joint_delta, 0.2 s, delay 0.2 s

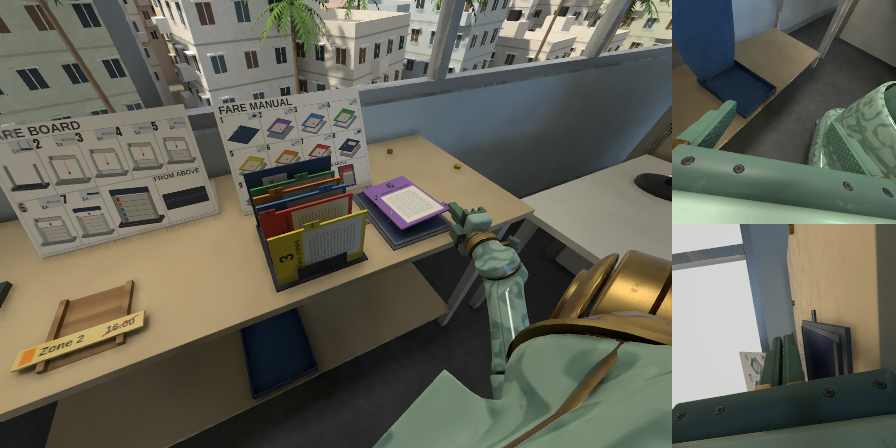R joints -3 4 53 109 -124 29 30, 393 -615 863, 86 -51 -6, -10 -5 -99, 1. L joints 4 38 -19 73 131 -71 88, 361 246 615, 21 -85 -48, -97 -25 2, 110. Torso joints 263. Base. Head -37 43. Camera 163 -50 1302, 58 -44 -69, -61 -80 0

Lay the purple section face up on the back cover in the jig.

R502499501502493503504525 B500500500
